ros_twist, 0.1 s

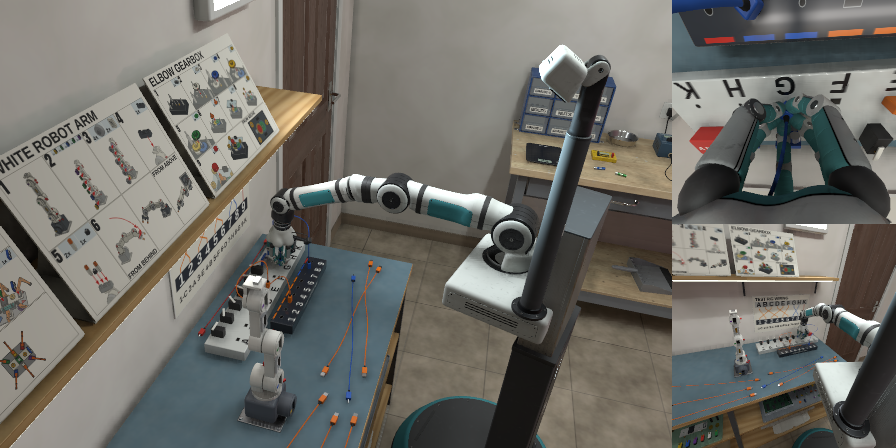R 811 108 68, 8 -3 -100, 64 77 3, 6, tips 0 -10 147, 15 -4 146, 7 10 146, -6 9 146, -10 -2 146. Base. Camera -232 1455 1289, 44 -72 -53, -84 -54 5

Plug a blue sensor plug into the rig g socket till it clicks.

twist: {linear: {x: -0.004, y: -0.003, z: -0.022}, angular: {x: 0.00, y: 0.00, z: 0.00}}
gripper: {position: 0.029}
thumb: {thumb_x: 0.000, thumb_y: 0.000, thumb_z: 0.000}
index: {index_x: 0.000, index_y: 0.000, index_z: 0.000}
middle: {middle_x: 0.000, middle_y: 0.000, middle_z: 0.000}
ring: {ring_x: 0.000, ring_y: 0.000, ring_z: 0.000}
little: {little_x: 0.003, little_y: -0.014, little_z: 0.003}
cmd_vel: {linear: {x: 0.000, y: 0.000}, angular: {z: 0.00}}
